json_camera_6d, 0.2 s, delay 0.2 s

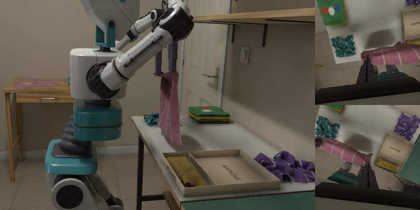R 60 -151 1292, -1 97 24, 47 21 -86, 2. L 4 -160 1532, -1 97 24, 22 24 -95, 2. Base. Camera 513, 5 -97 -23
{"right": {"position": [0.060, -0.151, 1.292], "rotation": [0.882, -0.108, 0.458, 0.471, 0.214, -0.856], "gripper": 0.002}, "left": {"position": [0.004, -0.160, 1.532], "rotation": [0.976, -0.040, 0.214, 0.217, 0.235, -0.947], "gripper": 0.002}, "base": [0.000, 0.000, 0.000]}

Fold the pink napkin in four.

{"right": {"position": [0.060, -0.151, 1.292], "rotation": [0.883, -0.108, 0.458, 0.470, 0.214, -0.856], "gripper": 0.000}, "left": {"position": [0.004, -0.160, 1.532], "rotation": [0.976, -0.040, 0.214, 0.217, 0.235, -0.947], "gripper": 0.000}, "base": [0.000, 0.000, 0.000]}
